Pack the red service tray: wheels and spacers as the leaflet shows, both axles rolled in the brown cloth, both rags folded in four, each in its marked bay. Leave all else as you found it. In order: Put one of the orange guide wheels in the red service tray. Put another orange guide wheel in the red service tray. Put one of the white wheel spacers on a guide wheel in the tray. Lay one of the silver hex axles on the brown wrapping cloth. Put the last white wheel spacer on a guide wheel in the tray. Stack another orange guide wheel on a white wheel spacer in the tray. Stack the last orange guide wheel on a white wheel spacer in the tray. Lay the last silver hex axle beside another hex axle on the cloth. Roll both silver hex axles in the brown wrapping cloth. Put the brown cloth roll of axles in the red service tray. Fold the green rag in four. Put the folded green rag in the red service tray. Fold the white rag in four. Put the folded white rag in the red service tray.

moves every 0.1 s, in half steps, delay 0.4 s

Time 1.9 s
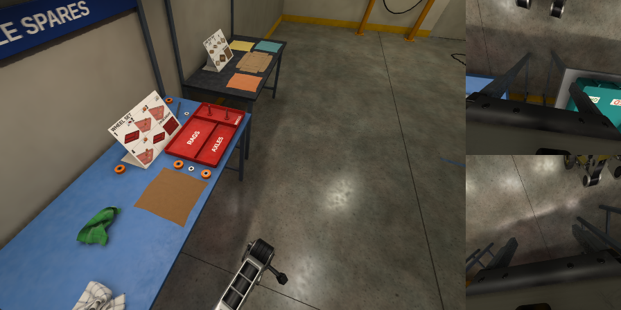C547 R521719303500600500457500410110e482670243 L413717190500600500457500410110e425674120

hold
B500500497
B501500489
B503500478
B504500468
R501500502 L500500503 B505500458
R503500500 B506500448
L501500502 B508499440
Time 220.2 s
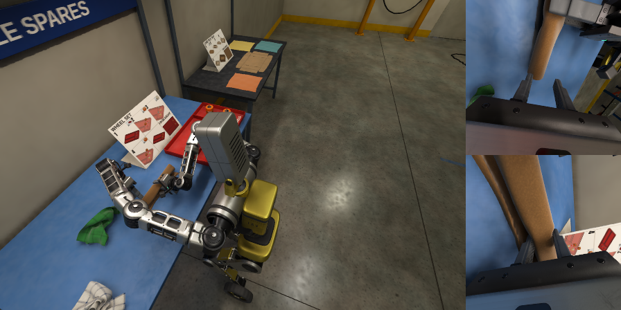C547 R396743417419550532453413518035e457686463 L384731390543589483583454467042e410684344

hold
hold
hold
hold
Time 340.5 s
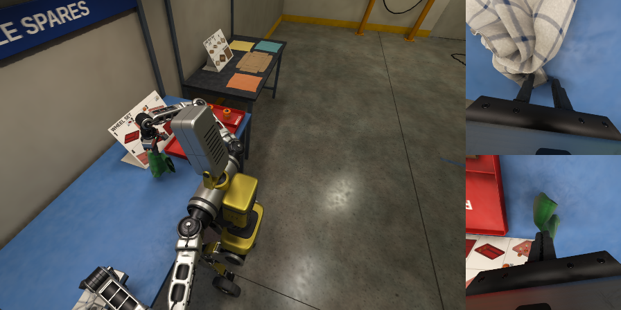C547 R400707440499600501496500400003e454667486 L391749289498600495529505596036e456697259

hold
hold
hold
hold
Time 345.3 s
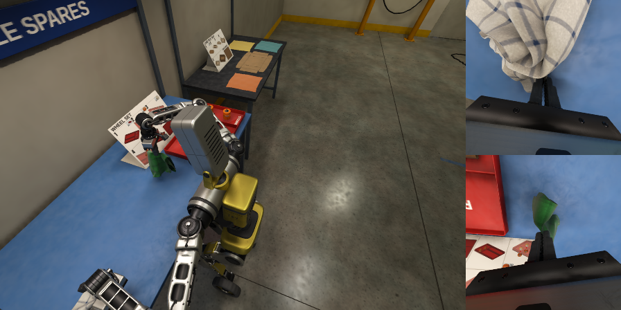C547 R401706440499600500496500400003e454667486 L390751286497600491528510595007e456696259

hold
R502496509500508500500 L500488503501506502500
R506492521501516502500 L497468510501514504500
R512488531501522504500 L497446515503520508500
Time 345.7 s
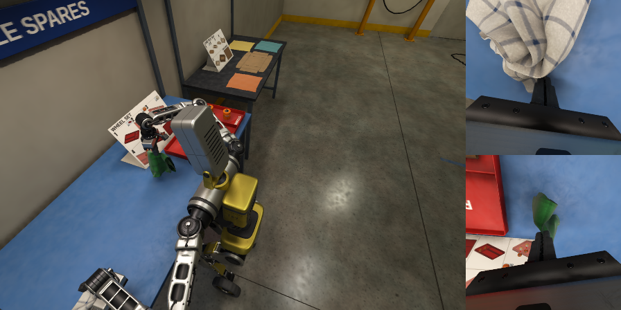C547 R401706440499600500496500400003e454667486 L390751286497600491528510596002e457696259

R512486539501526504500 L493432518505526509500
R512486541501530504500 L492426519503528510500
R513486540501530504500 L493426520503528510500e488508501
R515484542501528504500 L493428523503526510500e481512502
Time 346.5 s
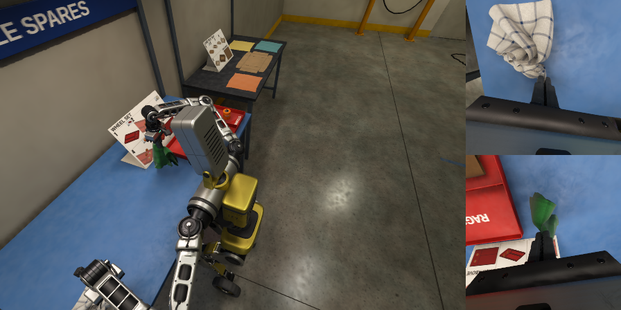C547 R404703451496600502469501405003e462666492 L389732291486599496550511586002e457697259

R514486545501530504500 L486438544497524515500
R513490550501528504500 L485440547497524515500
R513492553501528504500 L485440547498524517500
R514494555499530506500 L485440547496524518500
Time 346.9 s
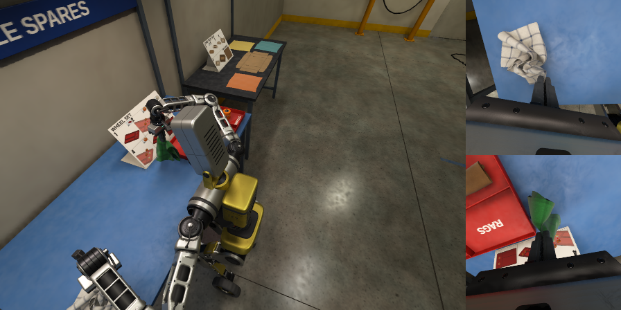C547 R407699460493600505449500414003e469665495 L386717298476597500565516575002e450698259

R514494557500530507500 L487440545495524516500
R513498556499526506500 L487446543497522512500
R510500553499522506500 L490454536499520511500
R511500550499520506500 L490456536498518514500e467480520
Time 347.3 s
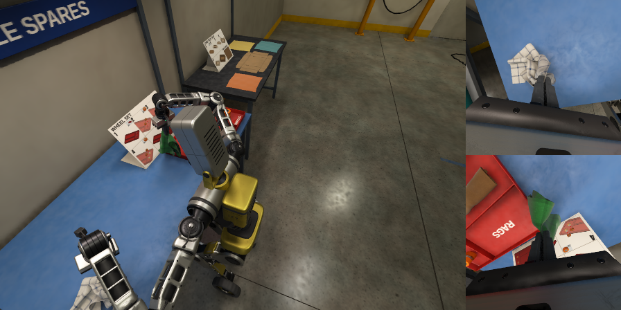C547 R410697471491599507431499428003e475665499 L383703308465593503575526561002e439696262

R513500556499524506500 L489448541497520515500e469470522
R514500565500528507500 L487442548497524515500e464466525
R515500569500528507500 L486444551495524516500e463462531
R514498567498528507500 L487448555494522515500
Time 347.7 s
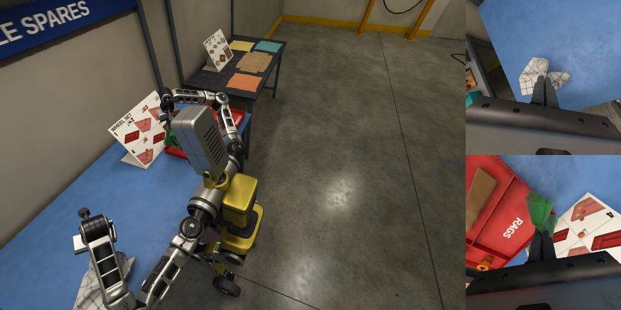C547 R412696483487599508418494443003e482668502 L381691317456589507580536547002e428693266

R514500567498530507500 L487452558493522513500
R514502567500530507500 L486456561491520512500e468458537
R514502567500528507500 L489458564491520512500e478450537
R514502567498528507500 L490458566491520512500e487446535
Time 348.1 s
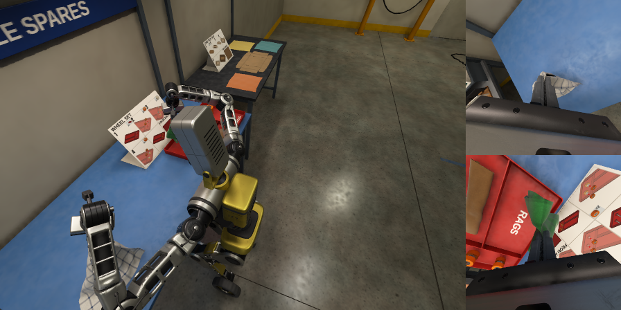C547 R415696496484598511409490460003e489671505 L378679327447584513582547532002e420686272

R516506566496528508500 L489460564491520512500e491446535
R514508565496528508500 L487460565490518513500e497444535
R516510566493526508500 L487458565490518513500e496448538
R516512566492526509500 L489458564491520512500
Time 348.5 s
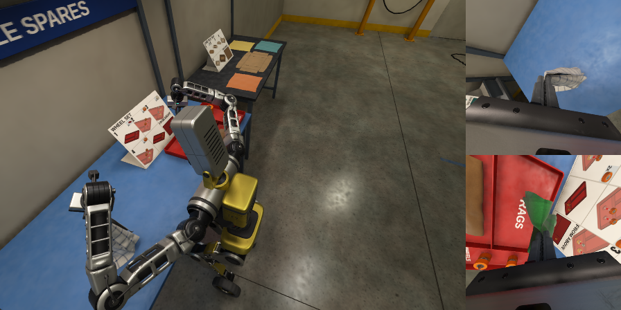C547 R418696511482597514403484481003e494674507 L375669341442580516581556516002e413676280

R513514566492526509500 L489460564491520512500
R512512564492526509500 L489460564491520512500
R514514565492526509500 L488460567491520512500
R515514562492524509500e501498502 L489462561491518512500
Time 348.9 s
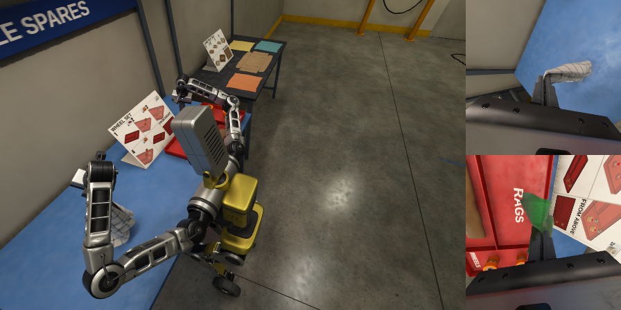C547 R422698526479597513402478502003e497677508 L372660355438576519577563500002e411664288

R511510547493518508500 L491472547492514509500
R505502529496512505500 L495482529495510506500
R503502513 L497490512
hold
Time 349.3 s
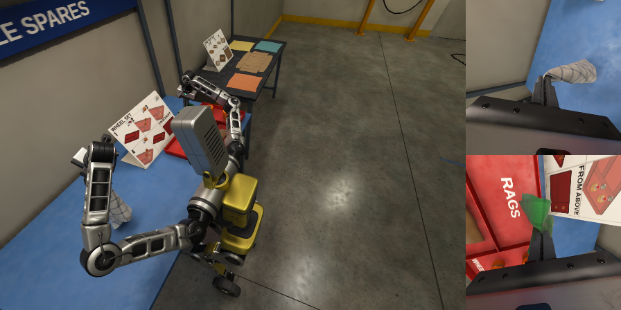C547 R424701538475596512406474521003e499679509 L370653367435573523572568486002e408656300

R500500500 L500500500
hold
hold
hold
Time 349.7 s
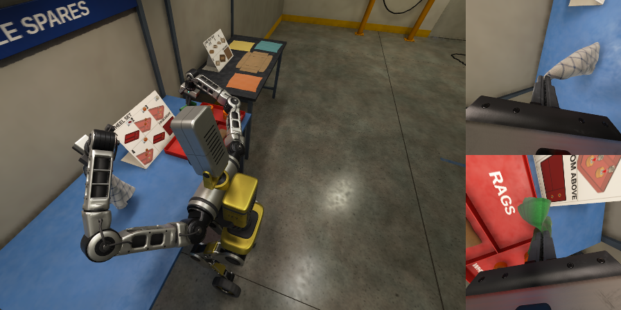C547 R426703548472596510410471533003e499679509 L369647377433570525566571476002e407653306

hold
hold
hold
hold
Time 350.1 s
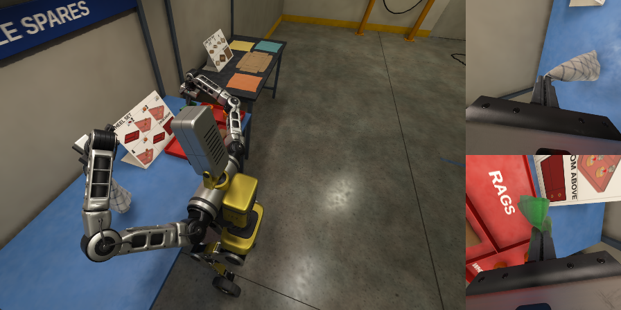C547 R426703548472596510410471533003e499679509 L368647377433570525566571476002e407653306

hold
hold
hold
hold
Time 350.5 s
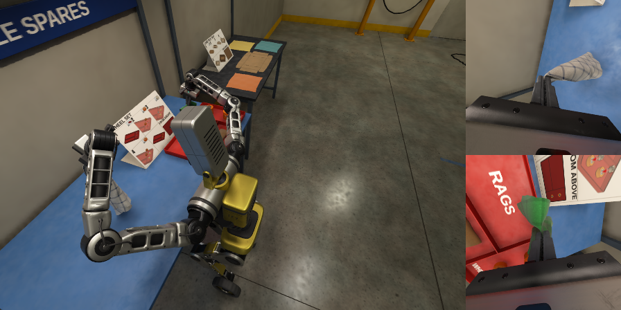C547 R426703548472596511410471533003e499679509 L368647377433570525566571476002e407653306

hold
hold
hold
hold
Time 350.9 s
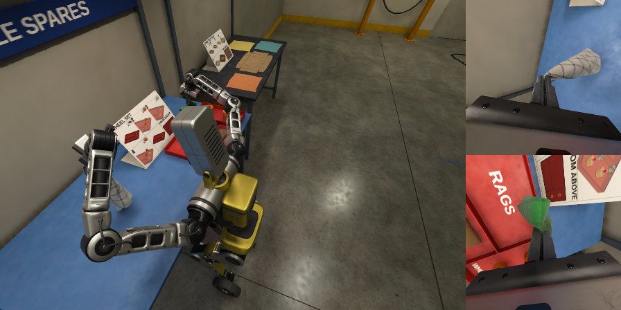C547 R426703548472596511410471533003e499679509 L368647377433570525566571476002e407653306

hold
hold
R493506500
R487514503
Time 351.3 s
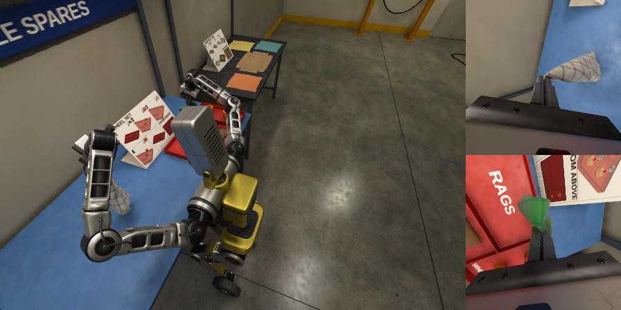C547 R426703548472596511410471533003e499679509 L368647377433570525566571476002e407653306

R481524502500500503500
R483528501
R493530498501500504500
R505530494
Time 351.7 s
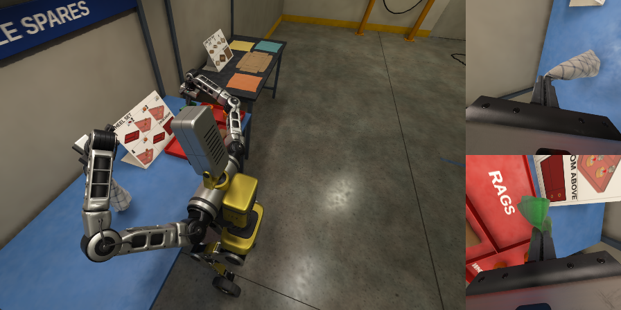C547 R426703548472596511410470533003e498679509 L369647377433570525566571476002e407653306

R517528489
R523526487
R529524488501500502500
R533520487
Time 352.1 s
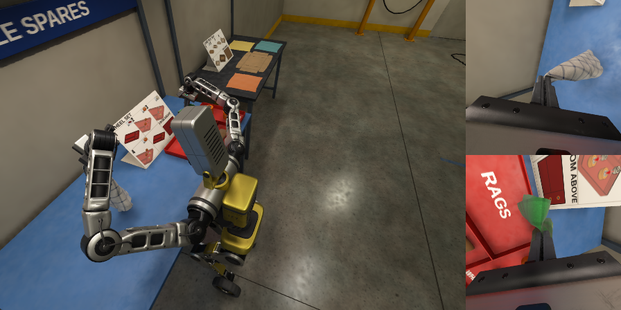C547 R422709548471595511411469533003e498681509 L368647377433570525566571476002e407653306

R535514486500500503500
R533512487500500503500
R533514487500500503500
R533516487500500503500
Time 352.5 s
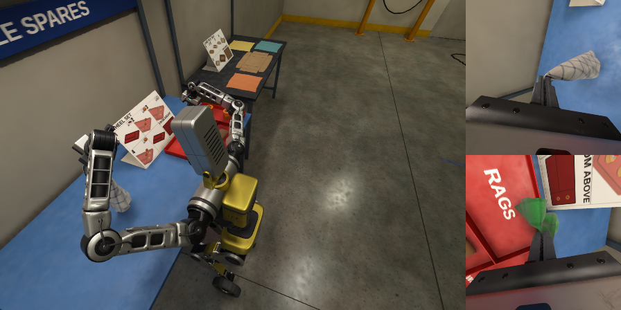C547 R426714545470595511411468533003e506686510 L368647377433570525566571476002e407653306

R533518487500500503500
R531520488501500502500
R530522490502500503500
R530524490
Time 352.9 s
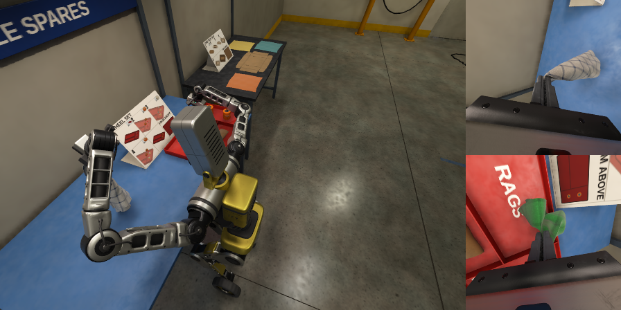C547 R435718542468594512412466533003e515690510 L368647377433570525566571476002e407653306

R530526490500500503500
R527526489500500503500
R525528490500500503500
R525530490500500503500
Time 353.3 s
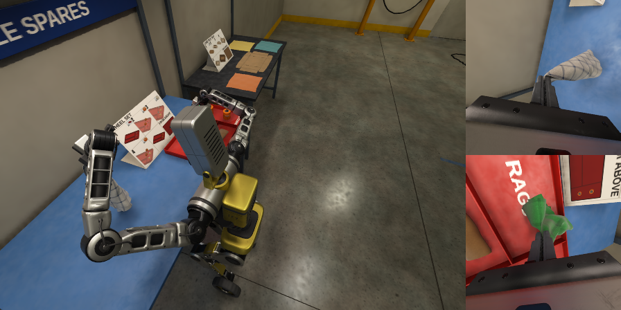C547 R441722540465593513413463532003e524696508 L368647377433570525566571476002e407653306

R524532492502500503500
R521532491
R517534492500500503500e522520486
R514536495500500503500e523522484
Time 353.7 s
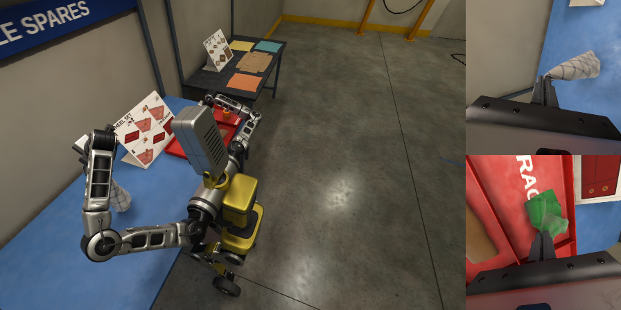C547 R448728537463592513414461532003e531700505 L368647377433570525566571476002e407653306

R510536497
R508536497501500502500
R506530498
R504520499500500503500
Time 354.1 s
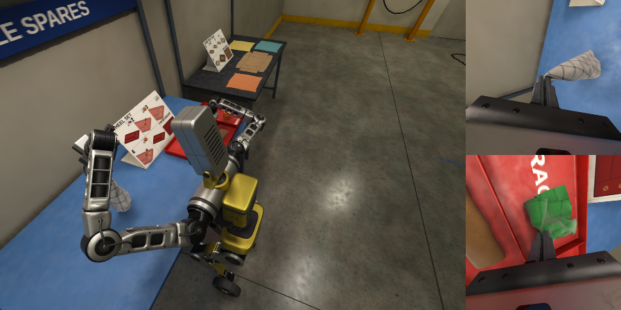C547 R452736536462591514414459532003e538705501 L368647377433570525566571476002e407653306

R502510499
hold
hold
hold
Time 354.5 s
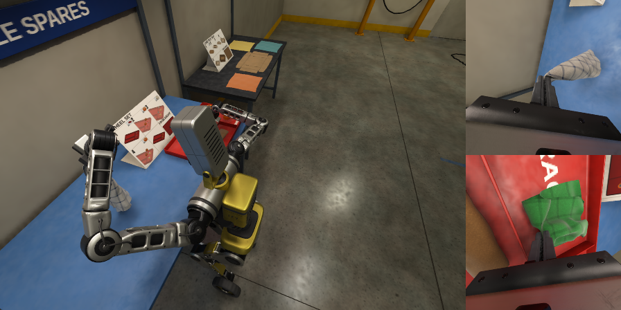C547 R454743535460591515415458531003e541707499 L368647377433570525566571476002e407653306

hold
R501504502502500503500
R500510503505500506500
hold
R500502500
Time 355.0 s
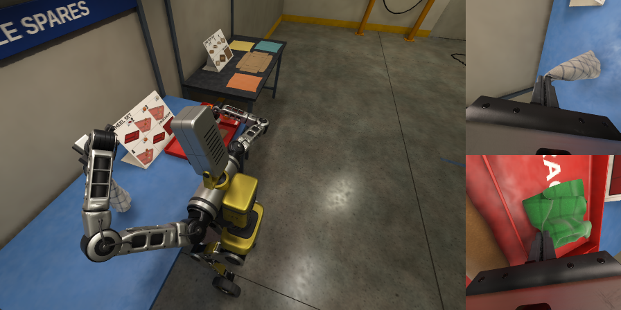C547 R454744535459590514415457531003e542707498 L368647377433570525566571476002e407653306

hold
hold
R504496499500500500511
R509490498
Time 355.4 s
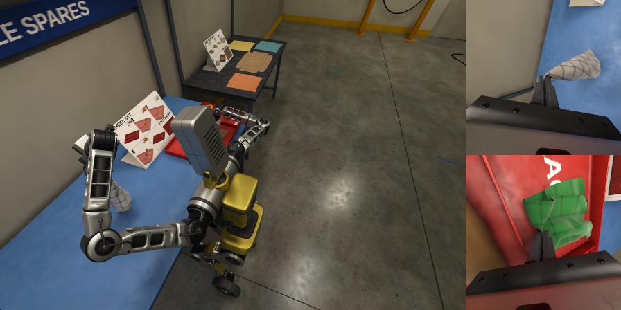C547 R454746535457589516417454530003e543708497 L368647377433570525566571476002e407653306

R512482496
R514478495
R514474495498502497500
R509472495498502494500
R506472498497500492500
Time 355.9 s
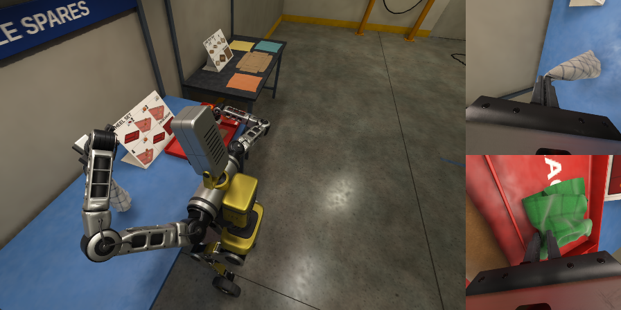C547 R455745535457589516417454531014e544708497 L368647377433570525566571476002e407653306

R503474500497500492500
R499474506497500492500
R496476508495500491500
R494476512497500490500
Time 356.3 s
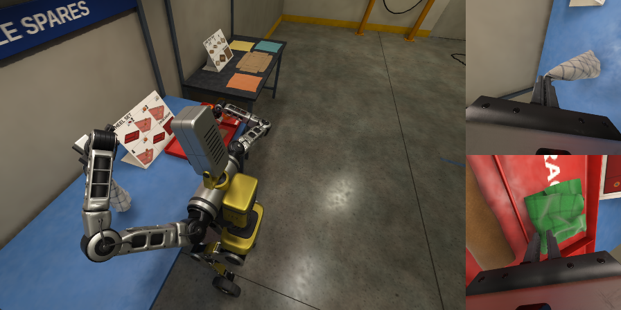C547 R458739534459590516416456532014e544708497 L369647377433570525566571476002e407653306

R493478513497500490500
R491478515495500491500
R491478515495500491500
R491478515498500491500
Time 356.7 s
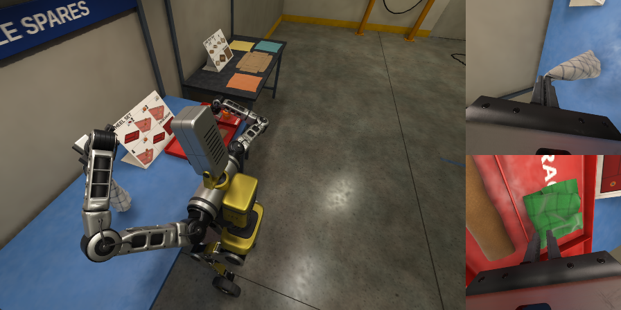C547 R458733535464592513413462533014e540705500 L369647377433570525566571476002e407653306

R493478513498500491500
R493482510497500492500
R496488508498500494500
R498494504
